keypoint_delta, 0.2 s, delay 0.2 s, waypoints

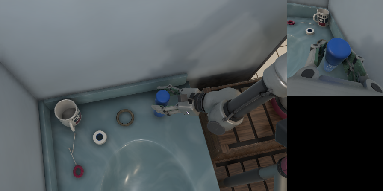R 82 985 352, -78 57 25, 31 0 95, 59. Camera 1122, 2 94 35, 100 -2 0

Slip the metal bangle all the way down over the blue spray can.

R502493501498502488502502508
